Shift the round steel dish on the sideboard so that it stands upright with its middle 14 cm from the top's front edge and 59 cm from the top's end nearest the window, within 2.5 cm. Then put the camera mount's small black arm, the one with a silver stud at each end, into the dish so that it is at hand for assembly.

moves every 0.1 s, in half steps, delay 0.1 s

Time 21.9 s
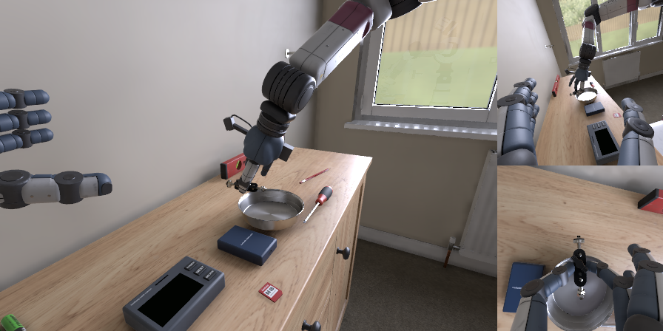C520 R501558383466590528529482594013t500484643i523578645m500514646r477577645e578460399 L451515310564507576572529437126t500576645i523426647m500426647r477426647e452461216

R569532505e544514511
R543550503500498497500e518526503
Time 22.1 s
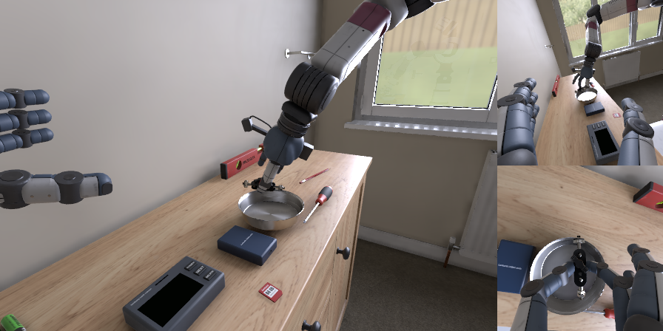C520 R510562384466589529525479595013t500484643i523578645m500514646r477577645e583461401 L452515310564507576572530437126t500576645i523426647m500426647r477426647e452461216

R517552501e498532499
R503542500
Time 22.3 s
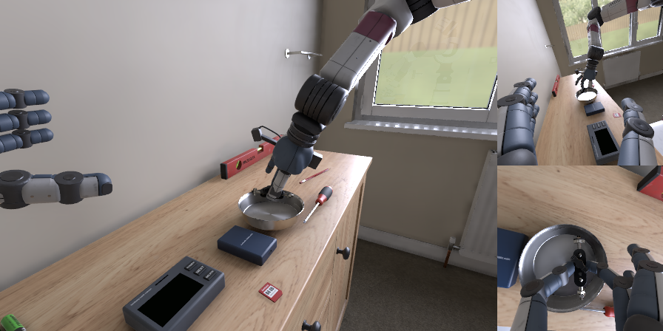C520 R512568384466590528525480595013t500484643i523578645m500514646r477577645e584464401 L451515310564507576572529437126t500576645i523426647m500426647r477426647e452461216

R500530500
R499518502t500513495m500479490
